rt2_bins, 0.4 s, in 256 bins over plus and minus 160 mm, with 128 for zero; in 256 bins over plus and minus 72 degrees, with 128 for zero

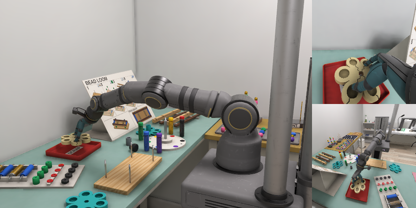R 751 -65 65, 33 31 -89, 69 -73 0, 38, tips 12 5 105, 12 74 106, 5 38 53. Base. Camera -102 894 501, 43 -87 -23, -90 -44 -1

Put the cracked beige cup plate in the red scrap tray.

0 131 130 124 129 128 127 181 128 128 128 128 128 128 128 128 128 128 128 128
